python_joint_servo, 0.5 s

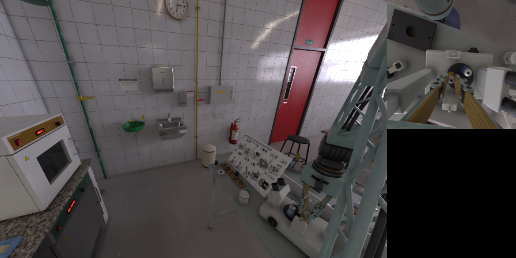R joints 60 20 132 0 28 19, 294 -457 133, 0 0 -100, 98 19 0, 23. Torso joints 65. Base. Camera 67 180 713, 88 -30 -37, -32 -95 0
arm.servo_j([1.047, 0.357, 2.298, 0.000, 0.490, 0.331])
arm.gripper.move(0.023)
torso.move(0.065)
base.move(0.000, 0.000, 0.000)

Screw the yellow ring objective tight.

arm.servo_j([1.046, 0.358, 2.297, 0.000, 0.490, 1.142])
arm.gripper.move(0.015)
